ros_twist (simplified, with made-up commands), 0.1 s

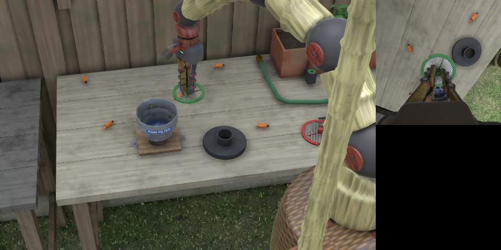R 747 38 176, 0 -1 -100, -99 -17 0, 14. Camera -471 724 1316, 64 -36 -68, -49 -87 -1

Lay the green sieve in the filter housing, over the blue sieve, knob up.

twist: {linear: {x: -0.030, y: 0.279, z: 0.021}, angular: {x: -0.05, y: -0.01, z: -1.38}}
gripper: {position: 0.000}
